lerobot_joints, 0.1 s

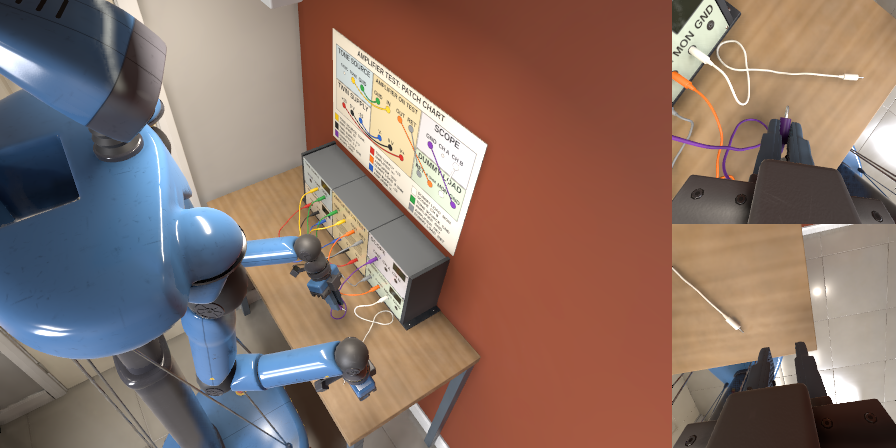R joints 31 -16 127 4 -104 -30, 322 -343 153, 14 -1 -99, 0 -100 1, 26. L joints -37 1 105 11 -84 -26, 408 -83 137, 18 -37 -91, -90 -44 0, 11. Torso joints 827. Base. Camera 22 -718 1318, 35 57 -74, 85 -52 0
{"right_j1.pos": 30.8, "right_j2.pos": -15.9, "right_j3.pos": 127.3, "right_j4.pos": 3.8, "right_j5.pos": -104.3, "right_j6.pos": -29.7, "right_grip.pos": 28, "left_j1.pos": -36.9, "left_j2.pos": 1.1, "left_j3.pos": 104.8, "left_j4.pos": 10.9, "left_j5.pos": -83.8, "left_j6.pos": -25.9, "left_grip.pos": 12, "t1.pos": 827.4, "forward.pos": 0.0, "left.pos": 0.0, "turn_left.pos": 0.0}

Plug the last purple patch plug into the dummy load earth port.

{"right_j1.pos": 30.8, "right_j2.pos": -15.9, "right_j3.pos": 127.3, "right_j4.pos": 3.9, "right_j5.pos": -104.3, "right_j6.pos": -29.7, "right_grip.pos": 28, "left_j1.pos": -41.6, "left_j2.pos": 3.2, "left_j3.pos": 101.8, "left_j4.pos": 2.4, "left_j5.pos": -80.5, "left_j6.pos": -5.5, "left_grip.pos": 0, "t1.pos": 827.4, "forward.pos": 0.0, "left.pos": -0.1, "turn_left.pos": 0.0}
